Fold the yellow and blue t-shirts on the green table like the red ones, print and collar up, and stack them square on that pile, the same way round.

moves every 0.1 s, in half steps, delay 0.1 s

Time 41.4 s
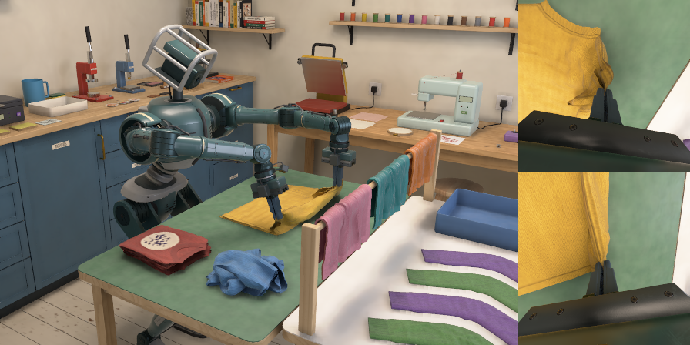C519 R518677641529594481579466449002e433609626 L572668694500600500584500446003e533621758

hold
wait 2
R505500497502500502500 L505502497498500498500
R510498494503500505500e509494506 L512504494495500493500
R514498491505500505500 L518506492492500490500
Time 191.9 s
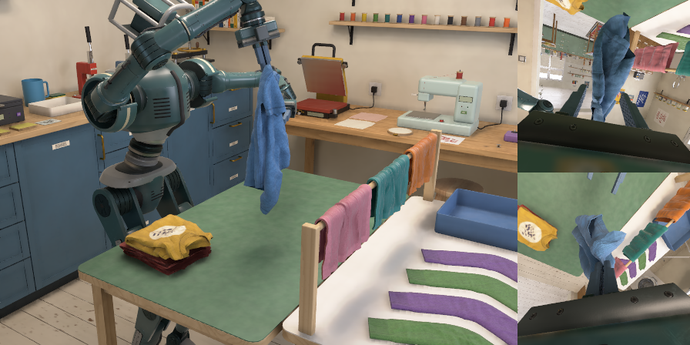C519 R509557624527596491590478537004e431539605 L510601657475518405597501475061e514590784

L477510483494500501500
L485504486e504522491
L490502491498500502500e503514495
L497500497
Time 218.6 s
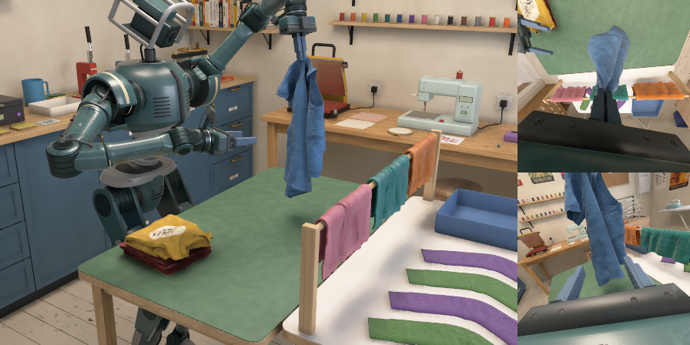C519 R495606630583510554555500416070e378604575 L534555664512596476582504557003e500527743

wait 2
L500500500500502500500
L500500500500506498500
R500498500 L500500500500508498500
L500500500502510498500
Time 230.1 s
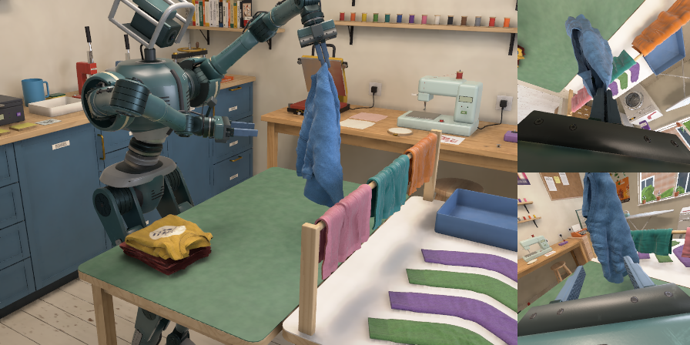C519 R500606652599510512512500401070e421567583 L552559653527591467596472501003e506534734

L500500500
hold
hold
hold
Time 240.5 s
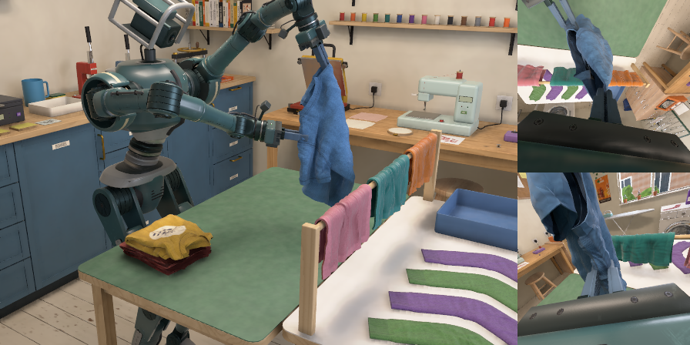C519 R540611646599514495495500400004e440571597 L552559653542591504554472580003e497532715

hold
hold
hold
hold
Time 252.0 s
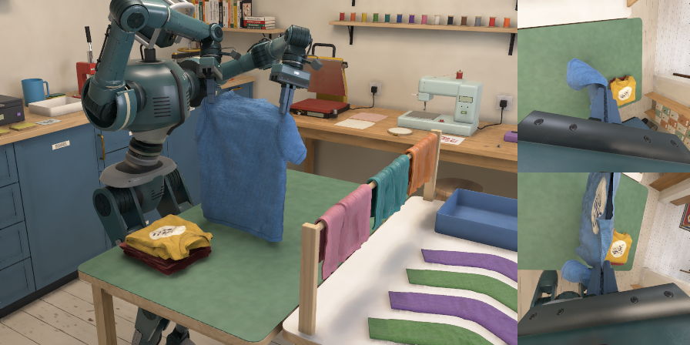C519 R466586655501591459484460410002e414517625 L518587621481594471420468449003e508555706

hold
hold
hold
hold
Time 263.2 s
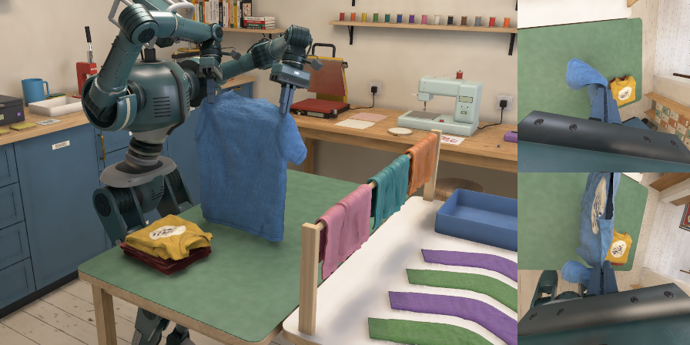C519 R466586655501591459484460410002e425528614 L518587621481594471420468449003e508555706

R502502498e540550476 L502502502
R503514503e526526494 L503512505
R506526510e517508508 L506524510498502500500
R509536516498500502500 L509536514498502502500
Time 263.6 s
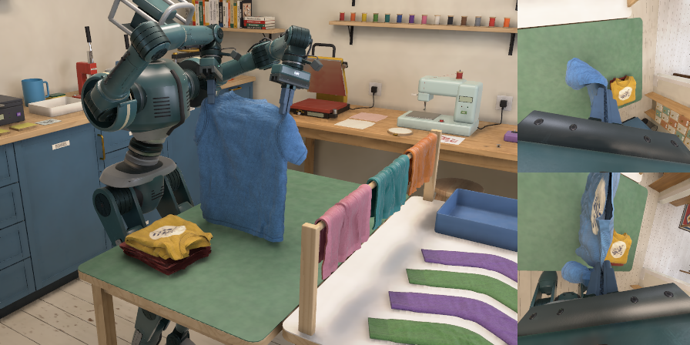C519 R466588655501591459484459410002e431534612 L519588621481594471420468449003e510556708

R512542519498500502500 L512542519498500502500
R516546522498502502500 L516546522498500502500
R517548526498502502500 L517548524498500502500
R520550531 L520548529498500502500
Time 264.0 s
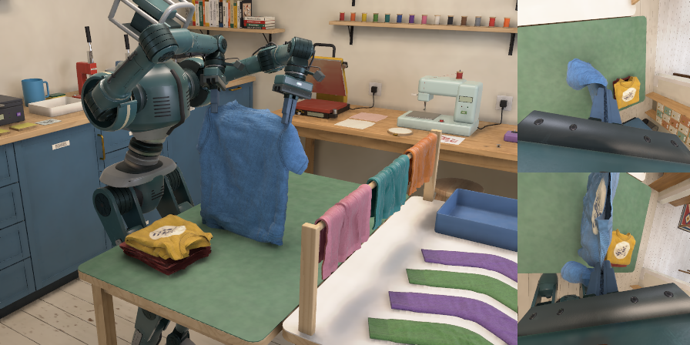C519 R469597660500590457484457411002e438537617 L521597626480593470420467450003e515561715

R525550534500502500500 L523550534500498502500e521518542
R528550539500504498500 L526552539
R529550544 L527550543500498500500
R529550545500502498500 L529548545500496500500
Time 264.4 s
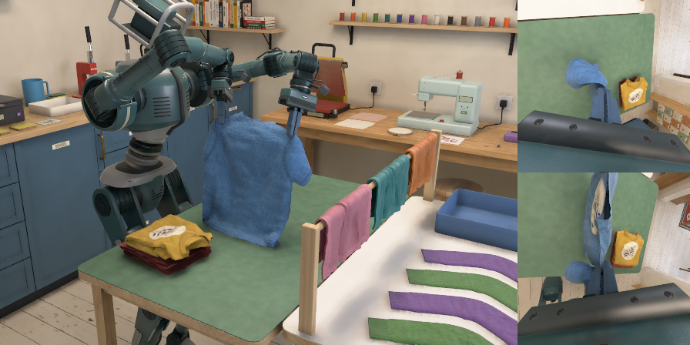C519 R474608667500590456483457412002e445542626 L526608633479593469421465449003e520566724

R529548544501502496500 L529546544
R528546541501502494500 L528546541504498501500
R526542539502502492500 L526544541506498499500
R524540538502502490500 L524542538507498497500e506510528
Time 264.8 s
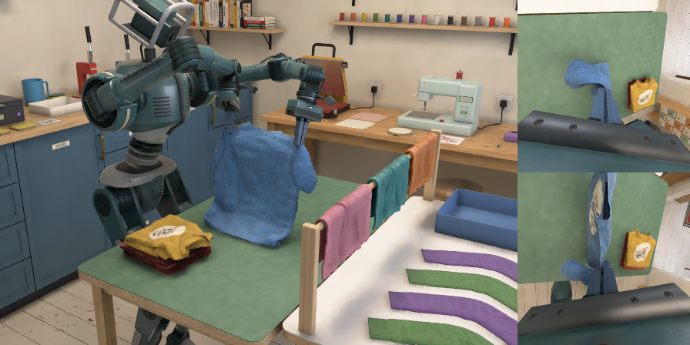C519 R480618677501590456480457412002e451548635 L532618642480593470422466447003e523571732

R523536536502500490500 L523538536505498497500e504504526
R520532531502500492500 L522532532505498497500e503506523
R519528527501500494500 L518530529505498497500
R516524522501502494500 L517526524504498499500
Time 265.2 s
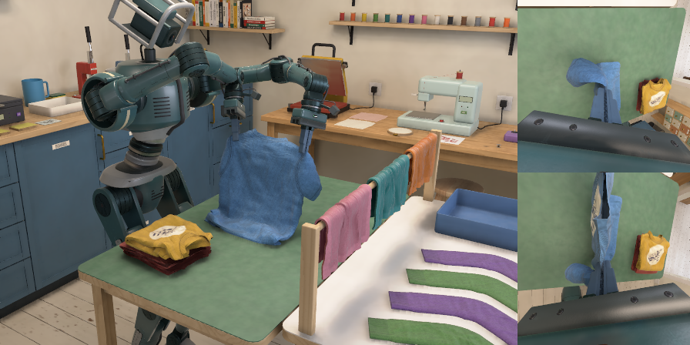C519 R484626684507590457478460411002e454552641 L536625649482595473423469445003e524573737

R512520519501502494500 L514520522502498498500
R508510512 L508510512
hold
hold
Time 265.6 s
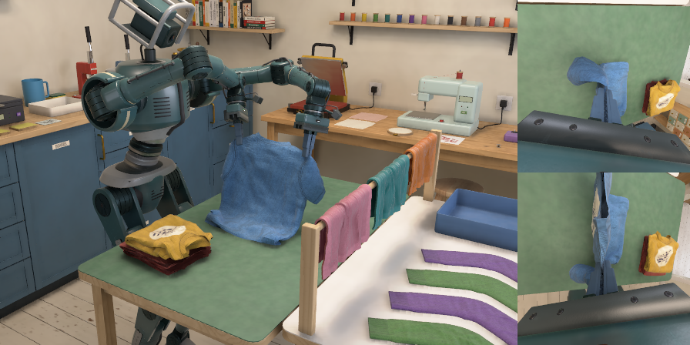C519 R487629687509590458476461411002e455553644 L539629653483595474423471443003e524574739

hold
L500500500
hold
hold
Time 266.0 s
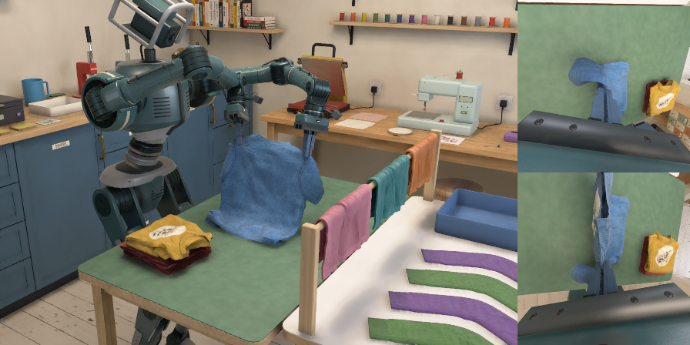C519 R487629687509590458476461411002e455553644 L539629653483595474423471443003e524574739

R498500498 L498500498 B500501500
R497500495 L497500495 B500502500
R497500495 L497500493 B500503500
R495500493 L497500493 B500504500
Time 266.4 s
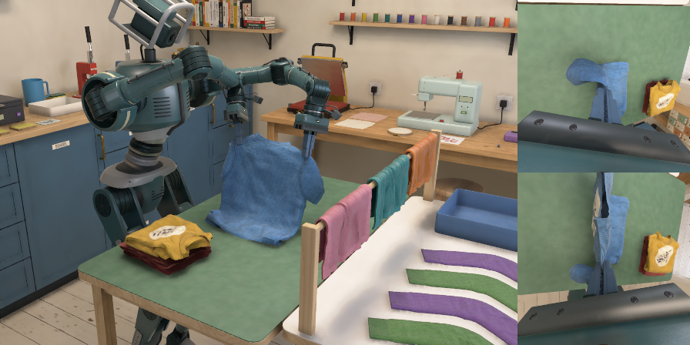C519 R486629687509590458476461411002e456553644 L538629653483595474423471443003e525574739

R496500491 L496500491 B499505500
R494500490 L494500490 B499506500
R492500490 L492500488 B500507500
R492500488 L491500486 B500508500
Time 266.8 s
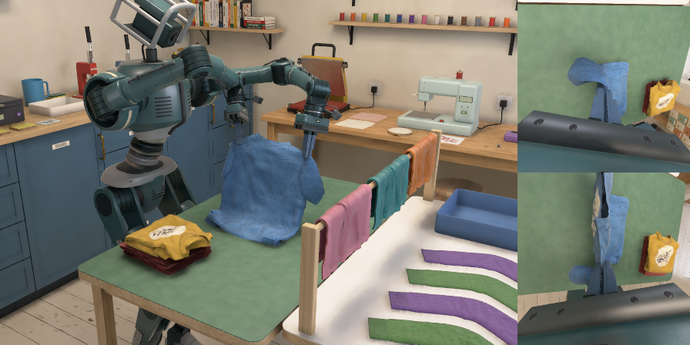C519 R486629687509590458476461411002e456552644 L538629653483595474423471443003e526574739

R491500484 L491500484 B500509500
R489500483 L491500486 B499509500
R489498483 L489498483 B499510500
R490498481 L488500481 B499511500
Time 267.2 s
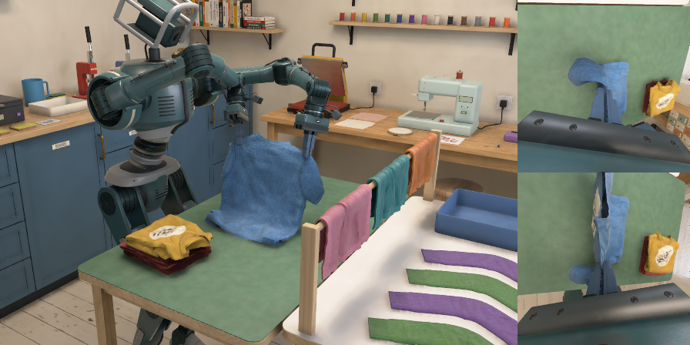C519 R486629687509590458476461411002e457551644 L538629653483595474423471443003e527574740

R488500479 L488500479 B499512500
R488500479 L488500479 B499513500
R487500477 L487500477e495492476 B500513500
R485500476 L487500477 B500514500
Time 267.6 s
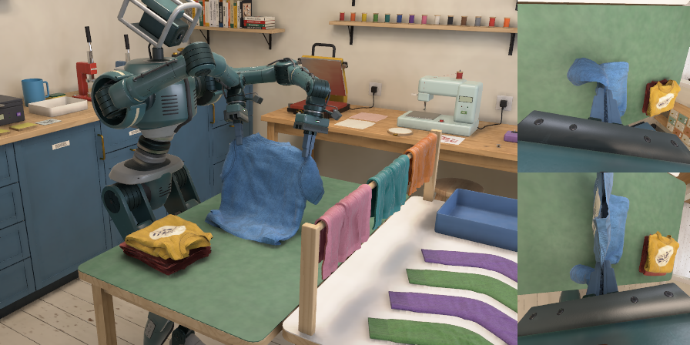C519 R486629687509590458476461411002e458550644 L538629653483595474423471443003e529574740

R485500474 L487500475 B499514500
R485500474 L485500474 B499515500
R483500476 L483498474 B499516500
R483500474 L484500472 B499516500
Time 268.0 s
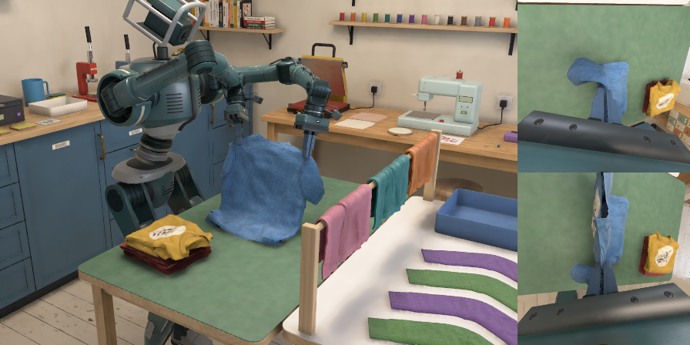C519 R486629687509590458476461411002e460549644 L539629653483595474423471443003e531573740

R484500472 L484500472 B499516500
R482500471 L484500472 B499516500
R482500471 L482500469 B499517500
R484500472 L482500471 B499518500
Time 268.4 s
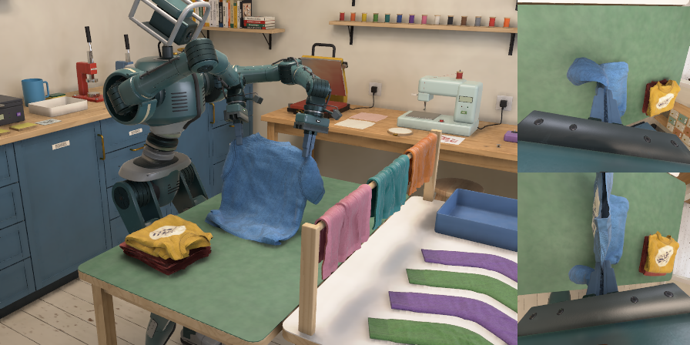C519 R486629687509590458476461411002e460548645 L538629653483595474423471443003e533574741

R482500469 L482498469 B499518500
R482500469 L482500469e486494470 B499518500
R480500469 L482500469 B499518500
R482498471 L482500469 B499518500
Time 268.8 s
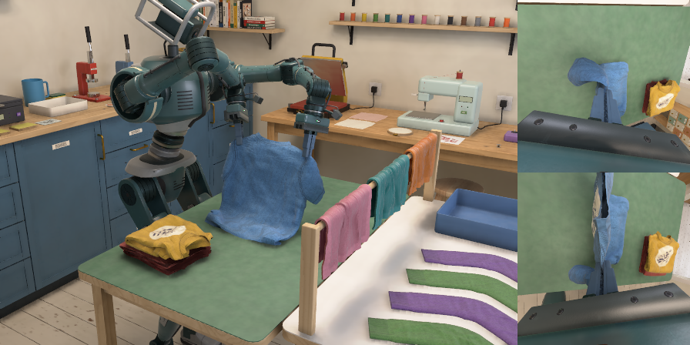C519 R487629687509590458476461411002e461547645 L538629653483595474423471443003e534573741

R482498471 L482500469 B499518500
R482500469 L482500469 B499518500
R480500469 L482500469 B499517500
R482500469 L482500469 B499517500
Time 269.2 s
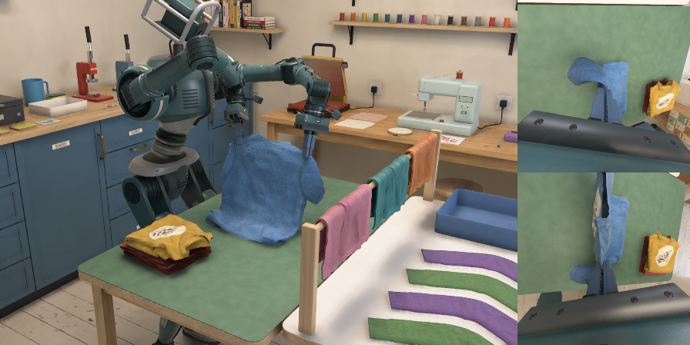C519 R487629687509590458476461411002e460546646 L539629653483595474423471443003e534574741

R482500469 L482500469 B499517500
R482500471 L482500471 B499518500
R483500474 L483500474 B499517500
R483500474 L483500474 B499516500
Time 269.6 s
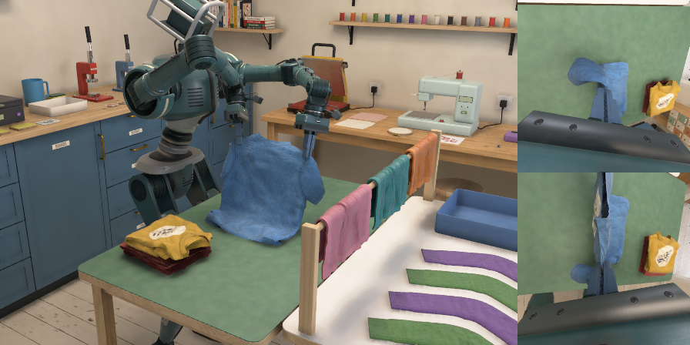C519 R487629687509590458476461411002e459546646 L539629653483595474423471443003e534575741

R484500472 L484500472 B499516500
R484500472e474492480 L484500472 B499516500
R485500476 L487500475 B499515500
R485500476 L487500477 B499514500
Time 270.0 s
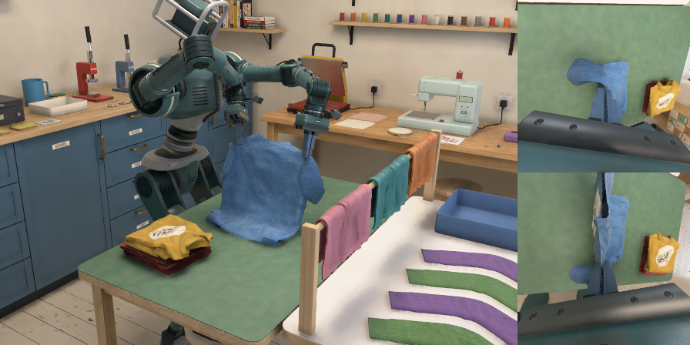C519 R487629687509590458476461411002e457545648 L539629653483595474423471443003e533576741

R485500476 L485500476 B499514500
R486500478 L487500477 B499513500
R486500480 L488500479 B499513500
R488500481 L488500479 B500512500
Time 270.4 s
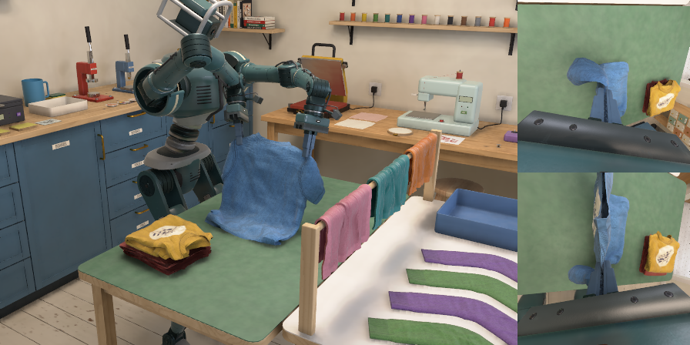C519 R487629687509590458476461411002e455545648 L539629653483595474423471443003e531577741

R490500481 L490500481 B500511500
R490500481 L492500482 B499510500
R489498483 L491500484 B499509500
R491498486 L489498485 B499508500
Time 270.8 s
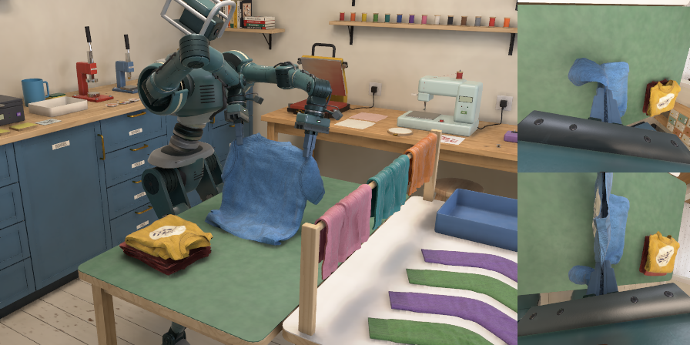C519 R487629687509590458476461411002e453545649 L539629653483595474423471443003e527578740

R492500488 L492500488 B500508500
R492500488 L494500488 B500507500
R494500490 L496500491 B500506500
R495500493 L494500490 B500505500
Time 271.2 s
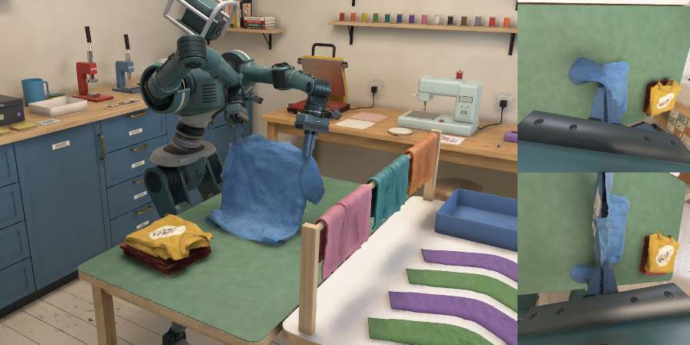C519 R487629687509590458476461411002e452546650 L539629654483595474423471443003e524579739

R495500493 L495500493 B500504500
R497500495 L497500495 B499503500
hold
R498500500 L497500497
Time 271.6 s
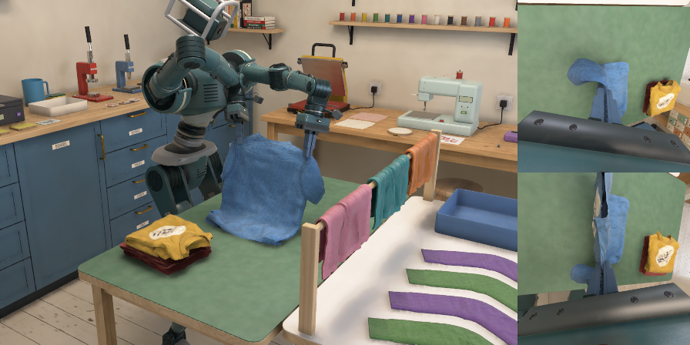C519 R487629688509590458476461411002e452546650 L539629654483595474423471443003e522579738

hold
hold
hold
hold
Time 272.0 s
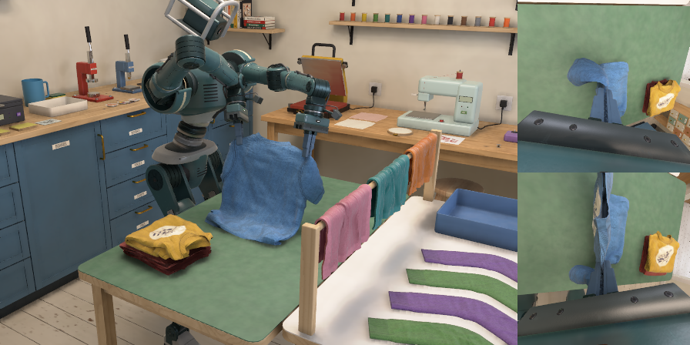C519 R487629687509590458476461411002e451546650 L539629653483595474423471443003e521579738

hold
hold
hold
hold
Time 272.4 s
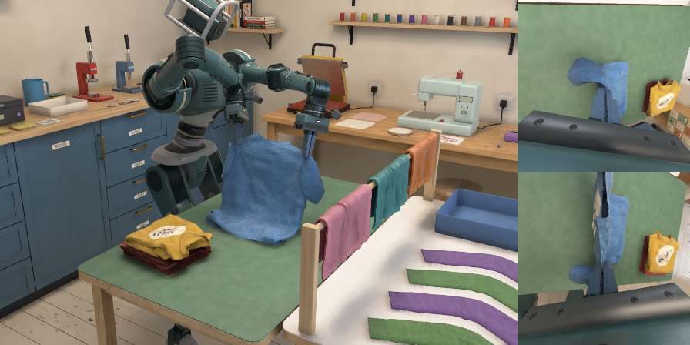C519 R487629687509590458476461411002e451546650 L539629653483595474423471443003e521579738

hold
hold
hold
hold
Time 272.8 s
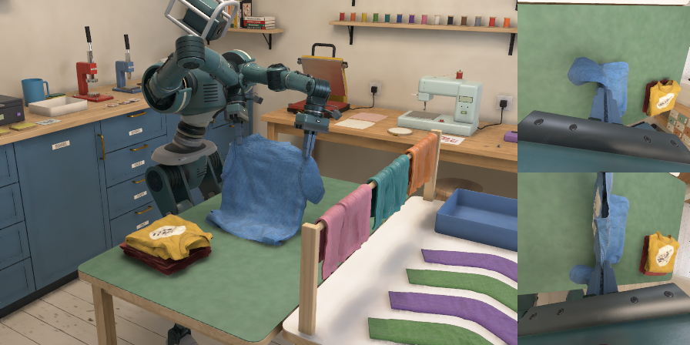C519 R487629687509590458476461411002e451546650 L539629653483595474423471443003e521579738

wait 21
R506506510500500502500 L506506508498500500500
R513512517497500503500 L513512517496502501500
R519516527497500505500 L522516528495502503500
R522518532497500505500 L524518530495502503500
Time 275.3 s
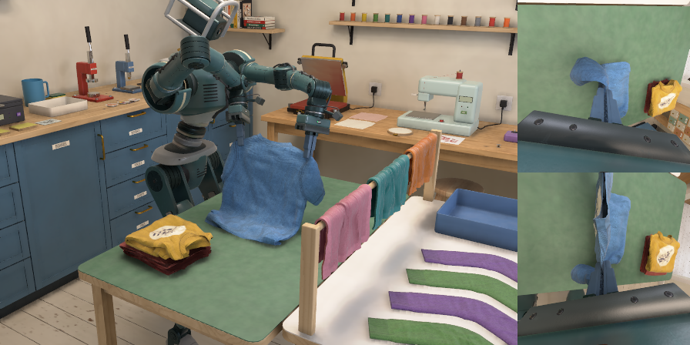C519 R489631691506590456477459412002e458547653 L541631657482594472423469445003e530580744

R523522534497498505500 L523522534493502503500
R525526536495498505500 L527524537493502503500
R528528541494500507500 L531528542493502505500
R529528544494500507500 L531528544493504505500
